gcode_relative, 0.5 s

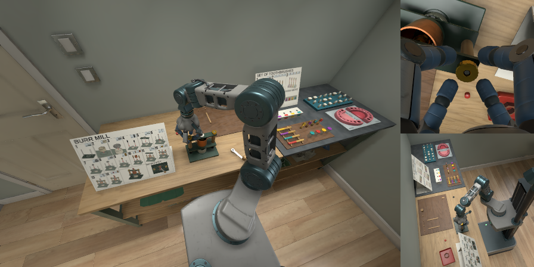R 469 82 997, 0 0 -100, 46 89 0, 42, tips 0 -31 158, 31 0 158, 0 30 157, -31 0 157. Base. Head -15 50. Camera 15 144 1562, 62 -17 -76, -26 -97 0

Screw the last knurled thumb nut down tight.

G91 G1 X0.0 Y0.0 Z0.0 A-0.1 B-0.1 C62.5 S42.3
